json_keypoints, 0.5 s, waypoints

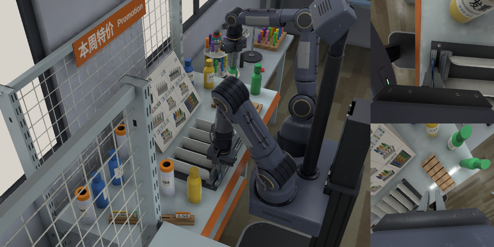R 426 -341 273, 0 1 -100, -57 -82 0, 14. L 293 108 39, 0 0 -100, 100 0 0, 3. Base. Camera -113 1234 1278, 35 -69 -64, -90 -43 -2
{"right": {"points": [425.9, -341.4, 393.0, 435.3, -326.7, 273.0, 415.8, -354.8, 272.9]}, "left": {"points": [293.3, 107.8, 158.6, 304.7, 108.0, 38.6, 281.7, 108.1, 38.6]}, "base": [0.0, 0.0, 0.000]}

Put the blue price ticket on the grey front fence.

{"right": {"points": [425.8, -341.4, 392.9, 435.2, -326.7, 273.0, 415.7, -354.7, 272.9]}, "left": {"points": [293.5, 108.2, 155.2, 310.3, 108.3, 35.2, 276.4, 108.4, 35.2]}, "base": [0.0, 0.1, 0.000]}
